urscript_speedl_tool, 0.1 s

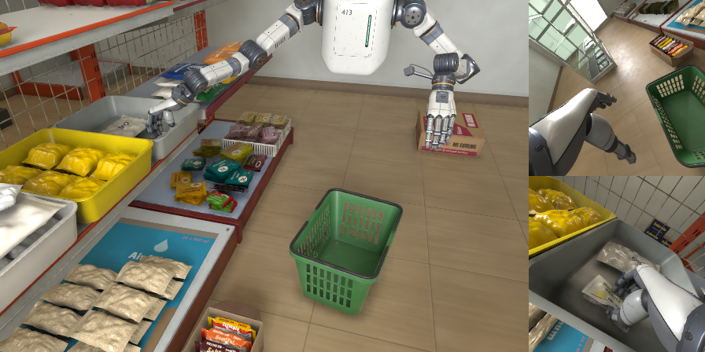R -353 555 1142, -15 97 -19, -97 -11 22, 28, tips 15 23 124, 21 65 125, 4 66 125, -13 61 122, -28 62 109. L 494 529 1063, 0 100 0, 29 0 96, 96, tips 15 12 123, 21 -106 124, 4 -106 125, -13 -107 122, -28 -104 102. Camera 1118, -1 53 85, 100 2 0

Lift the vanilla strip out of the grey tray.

speedl(in_tool([0.024, 0.013, -0.106, -0.09, -0.02, -0.02]), a=5) # right
rq_move(184) # right
set_thumb([0.000, 0.000, 0.000]) # right
set_index([0.000, 0.000, 0.000]) # right
set_middle([0.000, 0.000, 0.000]) # right
set_ring([0.000, 0.000, 0.000]) # right
set_little([0.000, 0.000, 0.000]) # right
speedl(in_tool([0.000, 0.000, 0.000, 0.00, 0.00, 0.00]), a=5) # left
rq_move(0) # left
set_thumb([0.000, 0.000, 0.000]) # left
set_index([0.000, 0.000, 0.000]) # left
set_middle([0.000, 0.000, 0.000]) # left
set_ring([0.000, 0.000, 0.000]) # left
set_little([0.000, 0.000, 0.000]) # left
